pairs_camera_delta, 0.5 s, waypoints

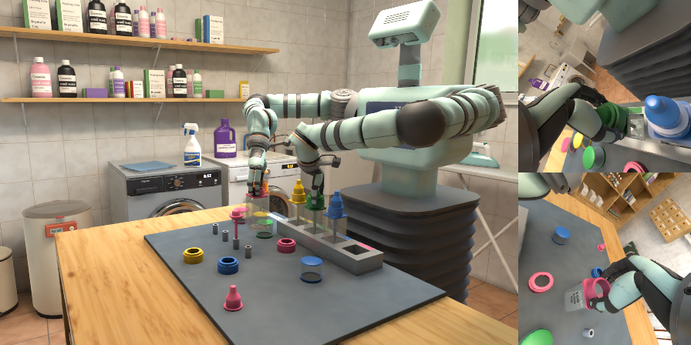R -4 47 1025, -1 98 20, -24 19 -95, 33, tips 11 15 104, 18 61 105, 3 61 105. L 160 74 1055, -1 98 19, -33 18 -93, 48, tips 13 -7 105, 18 -68 105, 3 -69 105. Base. Camera 1284, 0 -98 -19

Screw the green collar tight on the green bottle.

R: position x=+0 y=+0 z=-1 rotation rx=+0.1 ry=-0.4 rz=-0.2 grip=-15 thumb thumb_x=+3 thumb_y=+20 thumb_z=-5 index index_x=-1 index_y=-14 index_z=-3 middle middle_x=+1 middle_y=-7 middle_z=-2 | L: position x=+0 y=+0 z=+1 rotation rx=-0.1 ry=-0.1 rz=+0.0 grip=+13 thumb thumb_x=-1 thumb_y=+5 thumb_z=+0 index index_x=+0 index_y=-8 index_z=+0 middle middle_x=+0 middle_y=-7 middle_z=+0 | base forward=+0 left=+0 turn_left=+0.0
